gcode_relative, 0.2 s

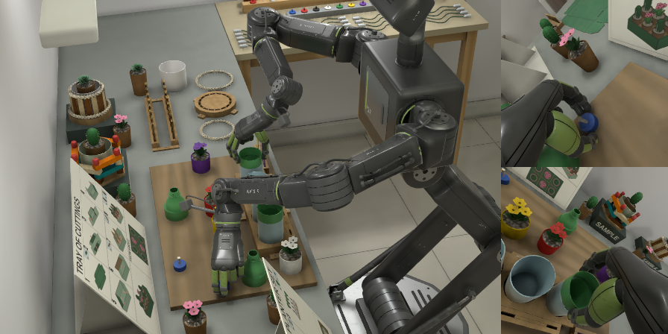R 417 -102 131, 0 -3 -100, 99 -13 0, 57, tips 14 9 125, 23 80 125, 6 82 125, -10 43 56, -22 41 51. L 563 258 33, 1 0 -100, -26 -97 -1, 37, tips 15 -21 124, 23 -73 125, 6 -73 125, -10 -40 66, -21 -39 59. Base. Camera 707 1524 1301, -14 -80 -59, -98 20 -4

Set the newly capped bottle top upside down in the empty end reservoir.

T1 G91 G1 X0.0 Y0.0 Z0.0 A0.0 B0.0 C0.0 S62.8
T1 M100 (thumb) -0.1 -6.0 0.1
T1 M100 (index) 0.1 5.3 0.0
T1 M100 (middle) 0.0 5.5 0.3
T2 G91 G1 X0.0 Y0.0 Z0.0 A0.0 B0.0 C0.0 S31.5
T2 M100 (thumb) 0.1 -1.5 0.0
T2 M100 (index) 0.0 2.8 0.0
T2 M100 (middle) 0.0 2.8 0.0
